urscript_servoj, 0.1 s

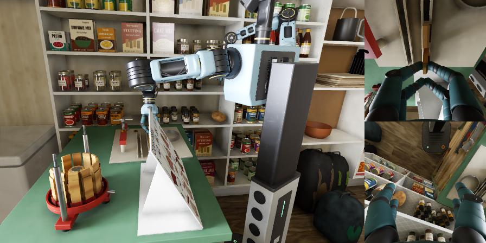R joints -20 146 35 122 -42 67 140, 376 -166 358, 0 0 -100, 0 100 0, 112, tips 19 -66 131, 19 66 131, -19 66 131, -19 -66 131. L joints 70 70 -90 107 -99 88 -76, 381 347 122, -22 10 -97, -41 -91 0, 4, tips 19 10 130, 19 -10 130, -19 -6 129, -19 5 129. Torso joints 875. Base. Camera -519 825 507, 76 -57 -31, -59 -81 3
servoj([-0.3438, 2.5542, 0.6160, 2.1267, -0.7395, 1.1682, 2.4358]) # right
rq_move(0) # right
set_thumb([0.019, -0.066, 0.131]) # right
set_index([0.019, 0.066, 0.131]) # right
set_middle([-0.019, 0.066, 0.131]) # right
set_ring([-0.019, -0.066, 0.131]) # right
servoj([1.2301, 1.2239, -1.5708, 1.8682, -1.7201, 1.5382, -1.3282]) # left
rq_move(247) # left
set_thumb([0.019, 0.010, 0.130]) # left
set_index([0.019, -0.010, 0.130]) # left
set_middle([-0.019, -0.006, 0.129]) # left
set_ring([-0.019, 0.005, 0.129]) # left
set_torso([0.875])
set_base([0.000, 0.000, 0.0000])

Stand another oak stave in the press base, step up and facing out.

servoj([1.2362, 1.2310, -1.5664, 1.8786, -1.7151, 1.5477, -1.3264]) # left
rq_move(255) # left
set_thumb([0.019, -0.005, 0.122]) # left
set_index([0.019, 0.013, 0.117]) # left
set_middle([-0.019, 0.014, 0.117]) # left
set_ring([-0.019, -0.015, 0.116]) # left
set_base([0.000, 0.000, 0.0004])
